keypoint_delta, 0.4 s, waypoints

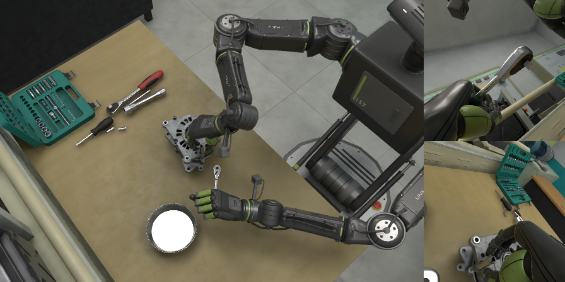R -38 1069 557, -2 100 -1, -96 -1 29, 20, tips 15 29 125, 24 65 125, 7 64 125, -9 40 66, -21 39 60. L -66 1055 372, -94 34 -4, 34 94 -7, 0, tips 26 -67 106, 21 -44 62, 5 -40 64, -10 -36 59, -18 -33 50. Camera 1968, -1 88 47, 100 1 0

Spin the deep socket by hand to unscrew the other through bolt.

R500501499490499505511499499t500506500i500496501m500495500r500500500l500500500 L500500500500500500500500500t501483485i499505499m500500499r499498498l502497499
